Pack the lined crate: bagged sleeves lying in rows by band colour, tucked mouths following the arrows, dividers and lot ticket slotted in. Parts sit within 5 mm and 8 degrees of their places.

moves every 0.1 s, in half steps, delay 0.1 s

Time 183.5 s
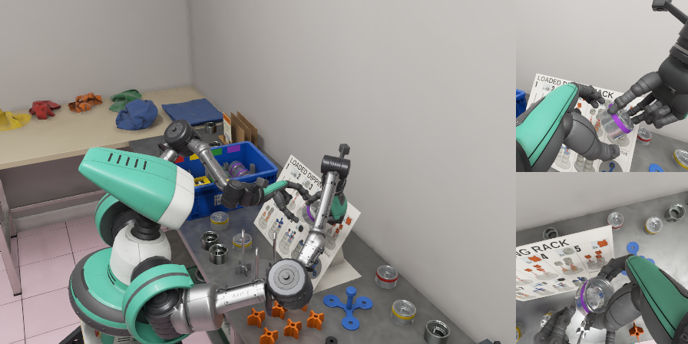C530 R554700538446569549576565491060t514509625i524584625m506585625r490542556l478542551e528692450 L540699540576565491462532413074t515497624i523409625m507409625r490460566l478461559e448670593

L531514509
L535518508
L530518505e514506493
L518512502t500497500i500503500m500503500
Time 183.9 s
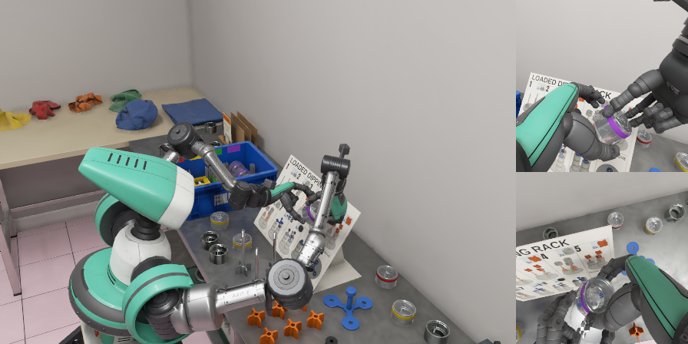C530 R554700538447569549576565491060t514509625i524584625m506585625r490542556l478542551e528692450 L546702541575565491462532413074t515497624i523409625m507409625r490460566l478461559e451672592

Lt500495500i500505500m500505500
L498500498
Lt500495500i500505500m500505500
Lt500496500i500505500m500505500
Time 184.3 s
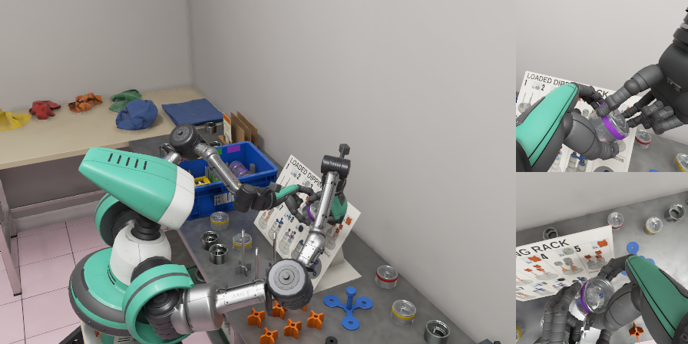C530 R554700538447569549576565491060t514509625i524584625m506585625r490542556l478542551e528692450 L548703541575565491462532413066t515494624i523413625m507413625r490460566l478461559e452672591

Lt500501500i501500500m500505500
Rt503519498m499490499r500501499 Lt500494500i500503500m500503499
Lt501479498i499509499m500508498r500500498l501500498
Lt502466495i499516499m499514497r500500497
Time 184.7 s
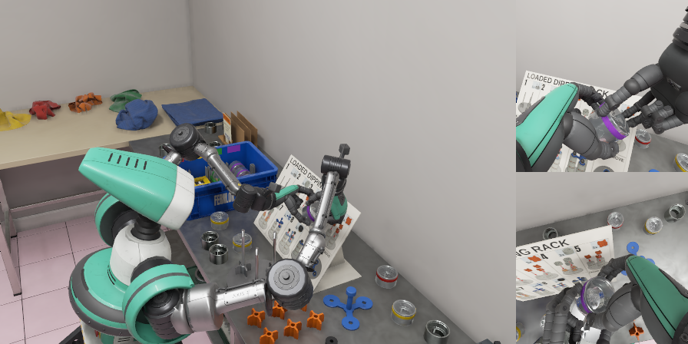C530 R554700538446569548576565491060t514509625i524584625m506585625r490542556l478542551e528692450 L548703541576565491462532413063t515494624i524414625m507416626r490460566l478461559e452672591

Lt503464493i499517498m499516496l501500497
R498498500t502514499i500492499m500492499 Lt503463492i499519498m499518496r500500497
Rt501505500i500497500m500497500 Lm500519496r500500497l501500497
Rt500499500i500501500m500501500
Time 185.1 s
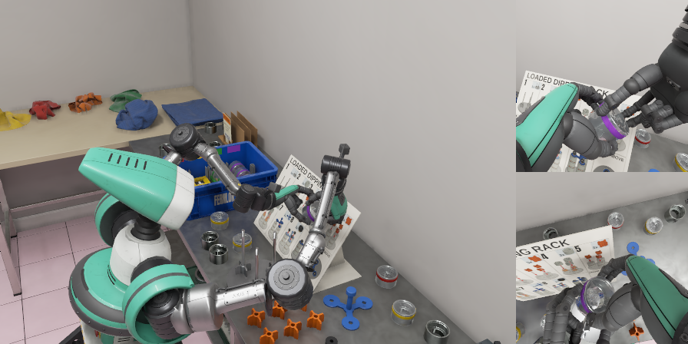C530 R554700538446569549576565492060t514510625i524584625m506585625r490543556l478542551e528692450 L548703541575565491462532413059t515490624i524416625m506416625r490460563l479461557e452672591

Rt500498500m500501500 L500498500r500500497l500500498
Rt500498500i500501500m500501500 Ll500500498
Rt500498500i500502500m500502500
Rt500497500i500503500m500503500 Lt504464492m499518496r499499498l500499498
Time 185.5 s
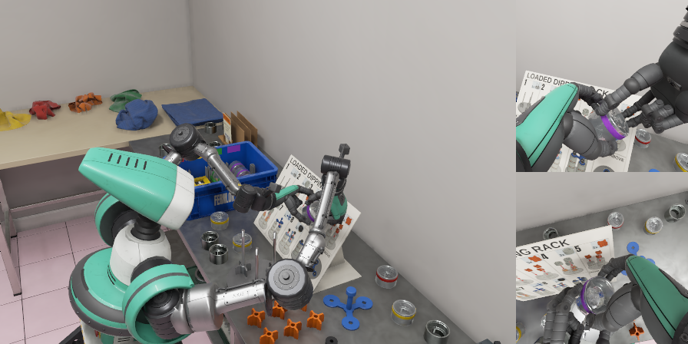C530 R554700538446569549576565492065t514507625i524586625m506588626r490543556l478542551e528692450 L548704541575565491462532413059t514491624i524416625m507416625r491460559l479461554e452672591

Rt500497500
R500498500
R505496495 Lt505464492r500499499l500499499
R513494489498500498500m500499500r500499502l500499501 L498496502
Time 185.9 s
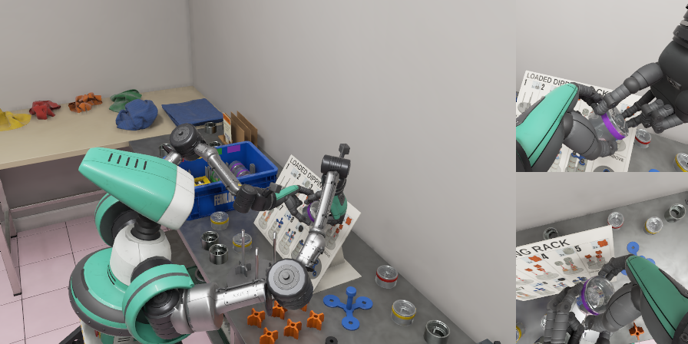C530 R554700538446569549576565492070t514505625i524589625m506590626r490543556l478542551e528692451 L548704541575565491462532413059t514491624i524416625m506416625r490459558l479460552e452672591

R532500477494500492500t501500500r500498506l501498505 L494494509
R549512466489500487500t501498500i500502500m500501500r500499504l500499503 L488492524502502502500i498519498r500499499l500499499
R568532456484500482500r500498504l501499505 L481486549503506507500
R579550452481498477500i500502500r500499505l500499504e501504486 L470482575504508511500e432506554
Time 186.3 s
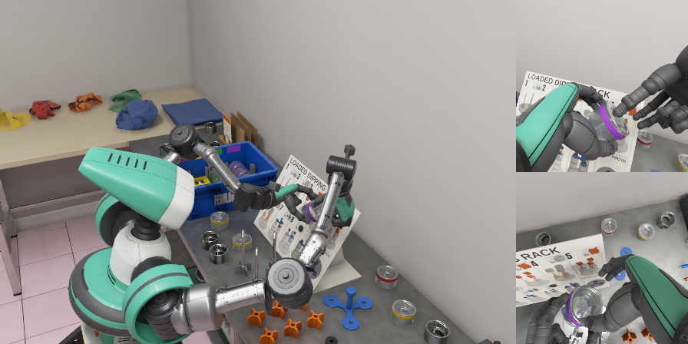C530 R561701534450573546579561489071t515504625i524589625m506590626r490541560l478540554e528691450 L547703544575566491462532413059t514491624i524416625m506416625r490458557l478459551e450672593

R585566454479498475500e504510484 L461476600507510516500e412512562
R582572455479498475500l500499502e506516485 L456472613508512518500e401522563
R584576456479498475500r500500502l501500501 L454470619506512518500e401530557
R584576456479498475500l501500501 L454472619506512518500e407534548
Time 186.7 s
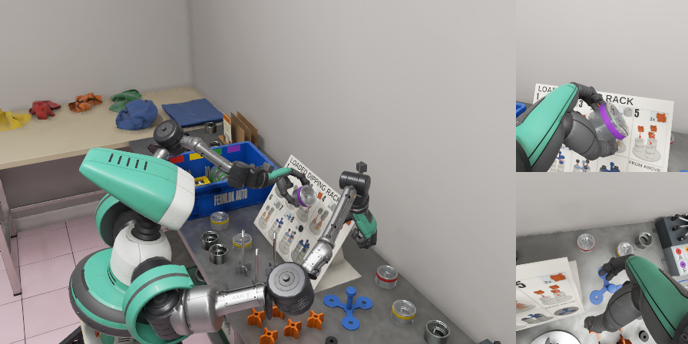C530 R578714523462586533587545483073t515503625i524591625m506591626r490540565l478539558e529694448 L540700563567574489452531418059t515491624i523416625m506417625r490458556l478458551e434675606

R584578458480500473500 L455480617508512518500e415536538
R584576458478500472500 L455490617510514521500e423538530
R586578456476498470500 L455502617511516523500e433538522
R584574458478498470500 L455510617511516523500e447538517
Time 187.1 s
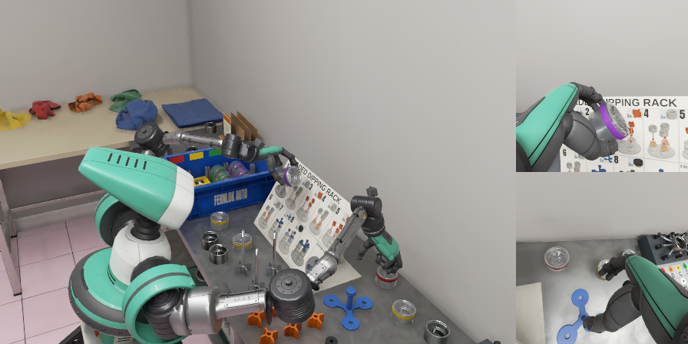C530 R599733512480597516595523477074t515503625i524591625m506591626r490540566l479539559e530699447 L530697591553584487439527426059t515491624i523416625m506417625r490458556l478458551e412685615

R574572462479498475500 L453516616511516525500e454538514
R563562467483498478500 L453518616513516525500e465528508
R542548479489500483500 L453520616513516525500e474524506
R524532487494500488500 L453520614513518525500e483518504
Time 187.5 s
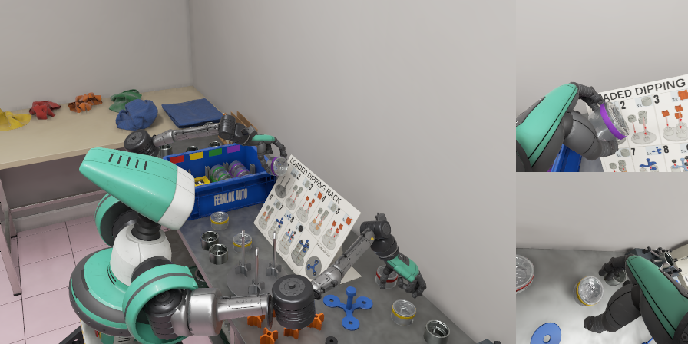C530 R613746504495600503597505477074t515503625i524591625m506591626r490540566l479539559e531704448 L522700612538592489428522434059t515491624i523416625m506417625r490458556l478458551e406691617

R509516496 L453520614511518525500e493510503
R502504498 L456520613511516525500e502502500
L456522613513516525500
L456524611513518525500
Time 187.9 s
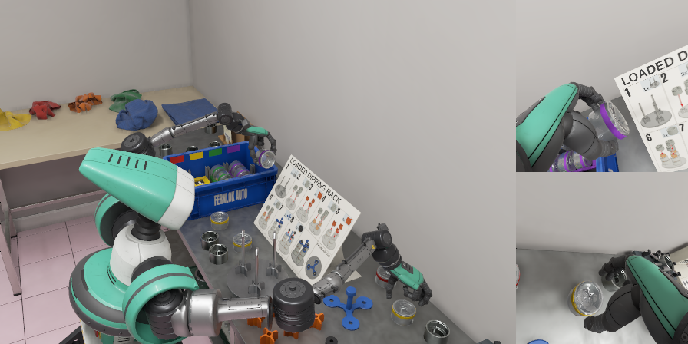C530 R616750502500600500597500477074t515503625i524591625m506591626r490540566l479539559e531706448 L512706637519598492417512445059t515491624i523416625m506417625r490458556l478458551e404693618

L463536600511516523500t502463492r500499499
L472550586508512518500
L486566562506506512500
L496574542505504505500
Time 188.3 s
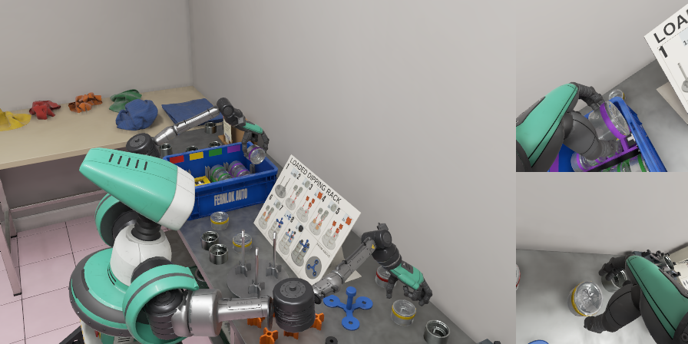C530 R617750502500600500597500477074t515503625i524591625m506591626r490540566l479539559e531706448 L504716661502600498410501456059t515491624i523416625m506417625r490457556l478458551e408695619

L501566523e495512503
L502546509502500500500e499508504
L502520500e500506502
Le498504500
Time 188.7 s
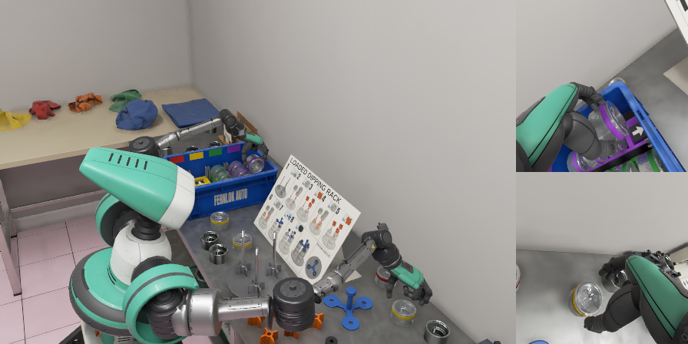C530 R617750502500600500597500477074t515503625i524591625m506591626r490540566l479539559e531705448 L504728665500600500410500457059t515491624i523416625m506417625r490457555l478458551e408698619

hold
hold
hold
hold
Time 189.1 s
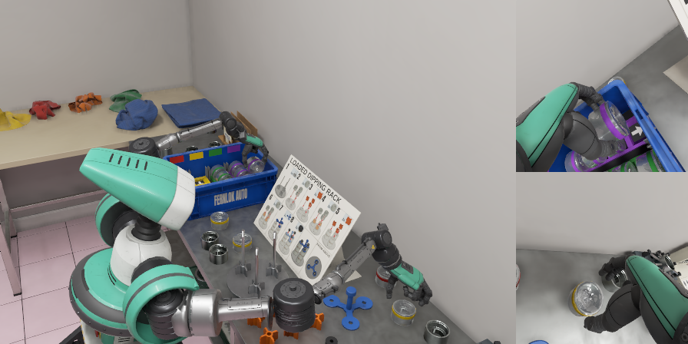C530 R617750502500600500597500477074t515503625i524591625m506591626r490540566l479539559e531706448 L505729665500600500410500457059t515491624i523416625m506417625r490457555l478458551e408698620

hold
hold
L498494498
L498494498t501464492
hold
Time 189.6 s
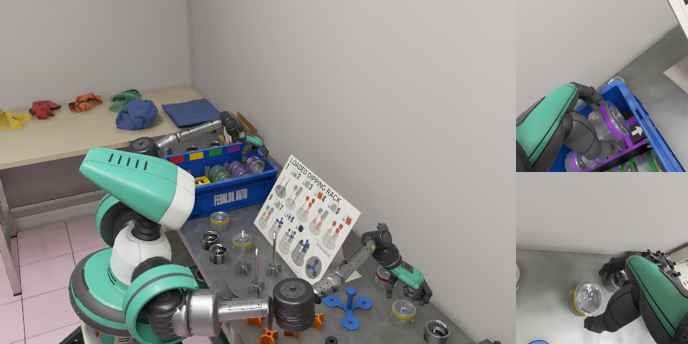C530 R617750502500600500597500477074t515503625i524591625m506591626r490540566l479539559e531706448 L504729665500600500410500457059t515491624i523416625m506417625r490457555l478458551e408698620

hold
R500516500 L500518500500502500500
R500532500 L500542500
R500544500 L500572498
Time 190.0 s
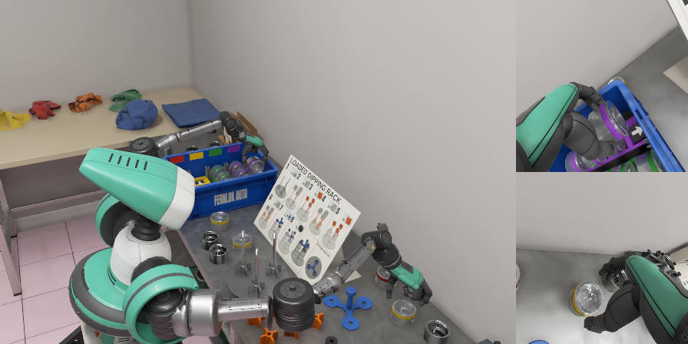C530 R617751502500600500597500477074t515503625i524591625m506591626r490540566l479539559e531706448 L504730665500600500409500458059t514491624i523416625m506417625r490457555l478458551e408698620

R500542498 L503586497
R500528498 L504588493
R500512498 L505576489e497514503
L505552489e496506499
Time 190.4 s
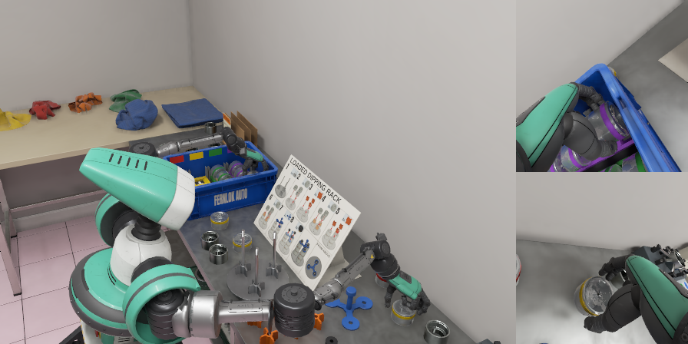C530 R617760502500600500597500477074t515503625i524591625m506591626r490540566l479539559e531710448 L505747665500600500409500458059t514491624i523416625m506417625r490457555l478458551e406704620

Rt500502500i500497500m501497500 L501532496t502472496i499514499m500513498
R498498500t500504500i500495500m501495500 L498514498t501490500i500505500m500505500
Ri500495500 Lt500501500i500499500m500499500
Rt500504500i500495500m500495500 Lt500501500i500499500
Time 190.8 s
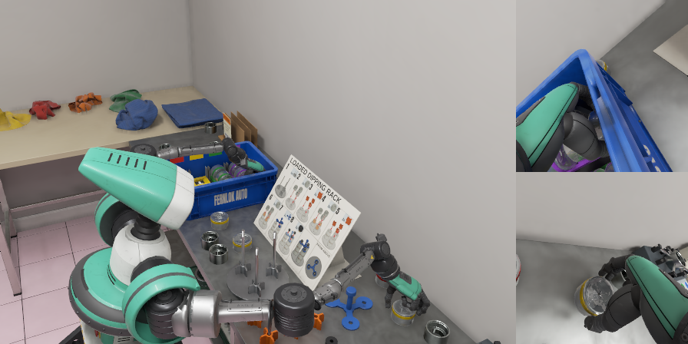C530 R617760502500600500597500477070t515504625i524589625m506589626r490540566l479539559e531710449 L506756664500600500409500458060t514491624i523416626m506416626r490457555l478458551e406705621

Rt500504500i500499500m499500500 Lt500501500i500498500m500498500
Ri500501500m500501500 L498498500t500502500i500497500m500498500
Rt500500499i500499500m500499500 Lt500504500i500496500m500496500r500501502l500501501
Rt500507500i499495500m500495499r500501499l500500499 Lt501503500
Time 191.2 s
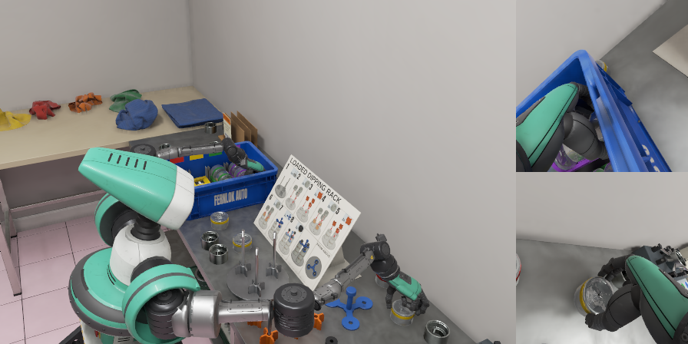C530 R617760502500600500597500477064t515508625i524586625m506587626r490540566l479539559e531710449 L506756663500600500409500458065t514494624i523414626m506414626r490457555l478458551e406705621

Rt501514500i499491500m500491499r500500497l500500497 Lt501500500i500499500r500501505l500501504
Rt501519499i499490500m500490499 Li500502500r500501504l501503505
Rm500491499r500500497 Lt501498500r500501506l501502506
Rt501519498i499489499m500489498r500500497l501501498 Lr500501505l501501504
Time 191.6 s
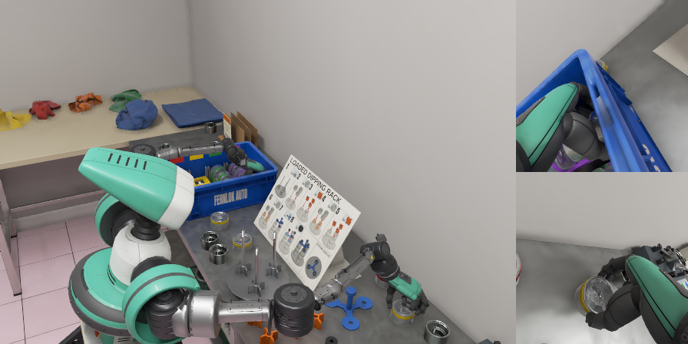C530 R617760502500600500597500477060t515510625i524585626m506585625r491540563l479539557e531710449 L506756663500600500409500458068t514495624i523412626m506411625r490459561l478461555e406705621

R498496500l501501498 L500498500r500501505l500499503
R498488500r500500497l501501498 L500490500r500500502l500500502
R496476501t500519498r500500497l500500498 L500476500r500500501
R485454505502500502500 L495452495498498498500
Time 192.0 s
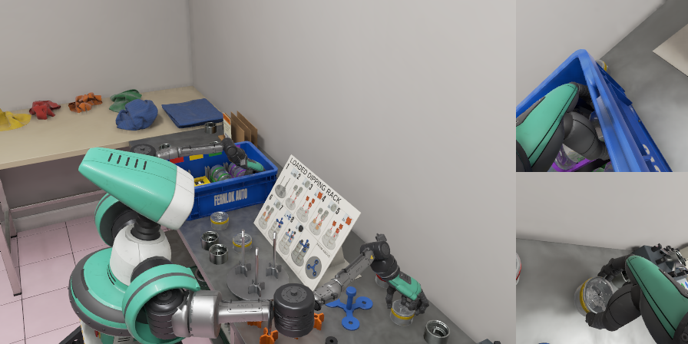C530 R617759502500600500597500477060t515509625i524584625m506585625r491540560l479540554e531709448 L506755663500600500409500458067t515494624i523413626m506412626r490460566l478461559e406705621

R468436507503500505500r499501497l500500498 L489428487499494496500t500503500i500496500m500495499
R444420512506502508500 L478406479498490489500
R424416517510502510500 L470392469497486485500t500503500m500498500
R411414523511500513500t501519498r500501499l500501499e493466468 L463386463494484482500
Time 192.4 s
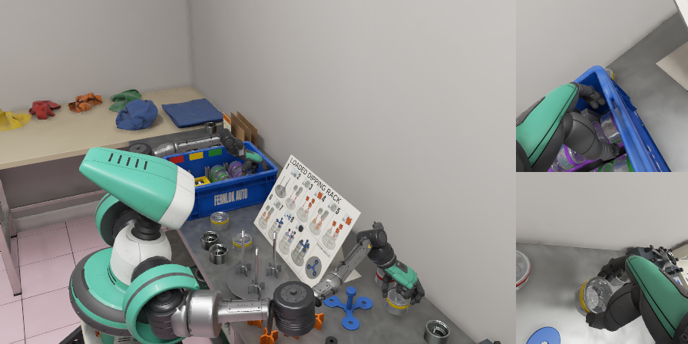C530 R608746505496600503597505476060t515509625i524584625m506585625r490541557l479540552e531704443 L503739660506600499412505453073t515496625i523409626m506408625r490460566l478461559e399704620

R404418523511500513500e492464472 L462384460494482480500e453500489
R402420525511502515500e491466477 L463386457494480480500e459498491
R402418527512502517500r500502499l500501499e492468490 L468388452494480480500
R405420531517500522500e494474499 L481406440494482482500
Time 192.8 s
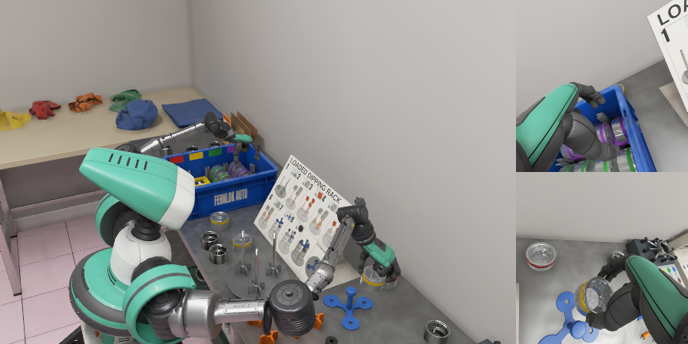C530 R591732510489599511596514476060t515509625i524584625m506585625r490541557l478541551e529698439 L497718653519598497419514443074t515497625i523409626m506408625r490460566l478461559e391704618

R409422539522500528500e495478505 L498424428495486485500
R415428548527502535500e496482516 L523450411496488489500
R421428558530502538500e498486526 L540470396496490491500
R427432567532502540500e498488534 L551484386498492491500
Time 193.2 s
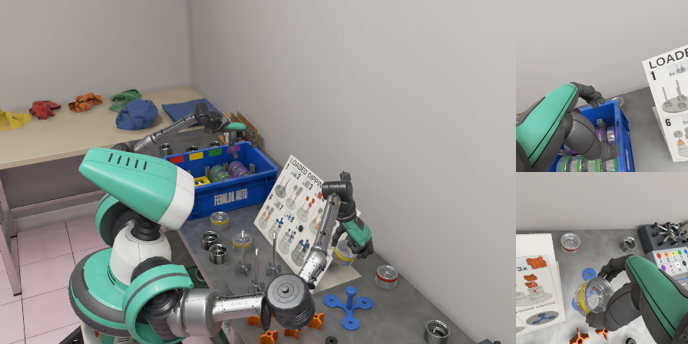C530 R569714520469591528590538480060t515509625i524584625m506585625r490543556l478542551e528693441 L497701636531595497429521433074t515497625i523409626m506408625r490460566l478461559e391702618

R434438571530502538500 L555486385498492491500
R448450564526502531500 L556488383496492491500
R461462553519502523500 L556488383496492491500
R478476532511500515500 L556488383498494491500e566444491
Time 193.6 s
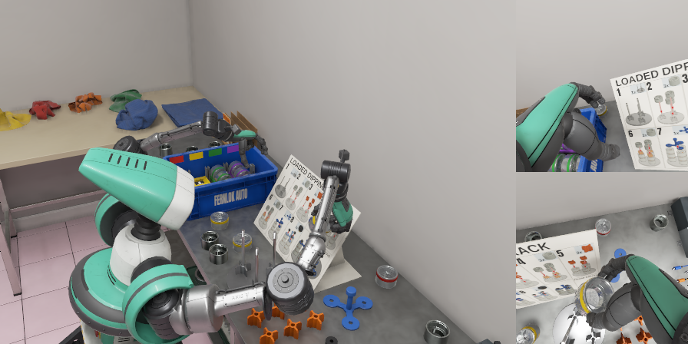C530 R557702535450574545579561489060t514509625i524584625m506585625r490543556l478542551e528692449 L508699612537593498435524428074t515497625i523409626m506408625r490460566l478461559e400693618

R490486516506500508500 L556488383498492491500e570436483
R497494503 L554488381498492491500
L554488381496492491500
L554490383496490489500e589442459
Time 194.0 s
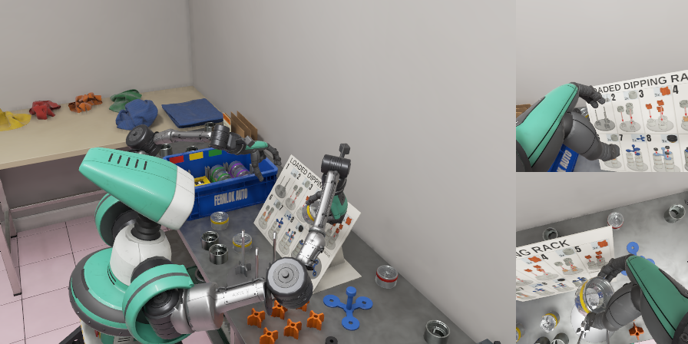C530 R555700538446569548576565491060t514509625i524584625m506585625r490543556l478542551e528692451 L518697590542591499440527424074t515497625i523409626m506408625r490460566l478461559e412683615

L553494385497488487500e590442449
L554494383497488487500e592446437
L554494383495488485500e595454427
L552496383495488485500e593462417
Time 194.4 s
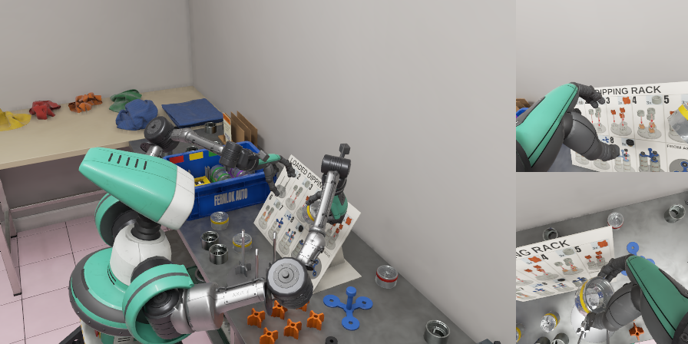C530 R555700538447569548576565491060t514509625i524584625m506585625r490543556l478542551e528692451 L531695563550587501450530419074t515497625i523409626m506408625r490460566l478461559e436669600

L550496388497488485500e586470413
L542498405498490489500e570480420
L531498427498492491500
L519498455497494493500
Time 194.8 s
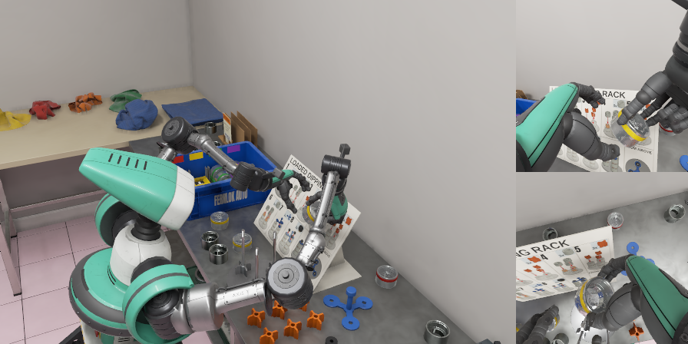C530 R555700538446569548576565491060t514509625i524584625m506585625r490543556l478542551e528692451 L541695541557582504460532414074t515497625i523409626m506408625r490460566l478461559e451664583

Rt503519498m499490499 L509496479
L501498494
hold
hold
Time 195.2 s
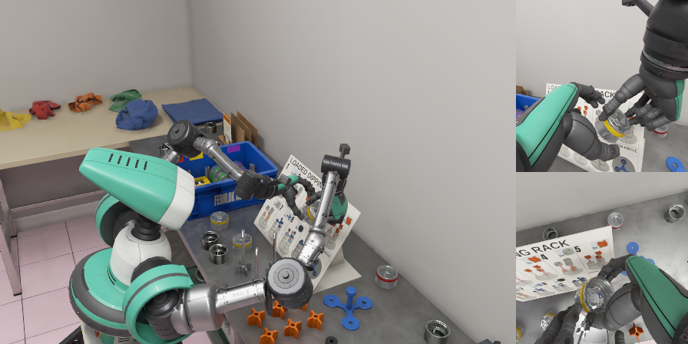C530 R555700538447569548576565491060t515510625i523584625m506585625r490543556l478542551e528692451 L543694537559581504462532413074t515497625i523409626m506408625r490460566l478461559e453664580

hold
L498498500
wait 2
L498500502
hold
Rt501518498
